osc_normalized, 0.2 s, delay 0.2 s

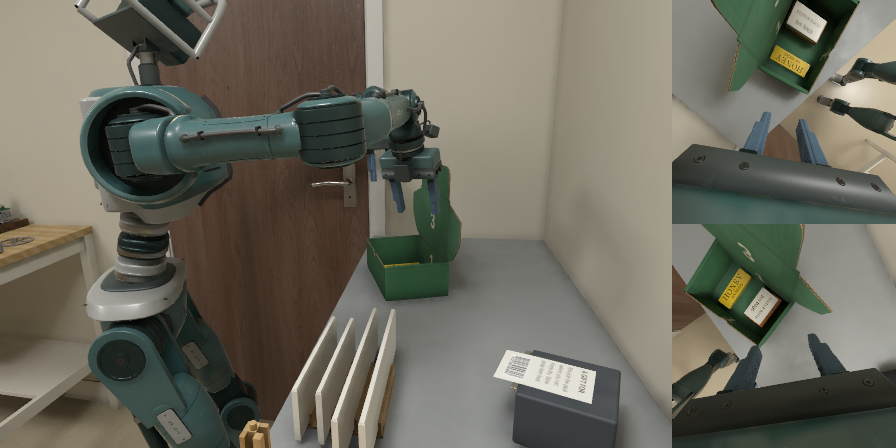R 539 -109 222, 23 17 -96, 72 -69 5, 65. L 551 204 237, 0 -17 -98, -98 -18 3, 36. Base. Camera 219 -963 434, 16 95 -26, 98 -18 -4

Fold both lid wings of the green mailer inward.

[0.095, -0.025, 0.005, -0.019, 0.028, 0.190, -0.18, 0.146, -0.019, -0.015, -0.012, 0.003, -0.098, 0.34, 0.000, 0.000, 0.000]
